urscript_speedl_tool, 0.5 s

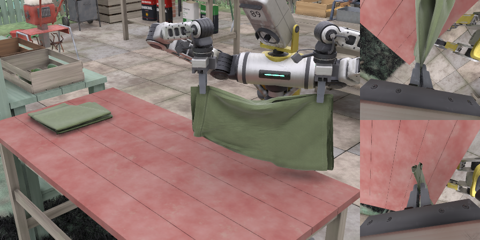R 63 518 1429, 1 100 0, 27 0 96, 5. L 428 520 1322, 0 100 0, 27 0 96, 4. Base. Camera 1609, -1 40 92, 100 3 0

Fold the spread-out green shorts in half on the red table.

speedl(in_tool([-0.024, 0.026, 0.000, 0.00, 0.01, 0.11]), a=5) # right
rq_move(245) # right
speedl(in_tool([-0.022, -0.016, 0.000, 0.00, -0.01, 0.11]), a=5) # left
rq_move(255) # left
set_base([0.000, 0.000, 0.000])
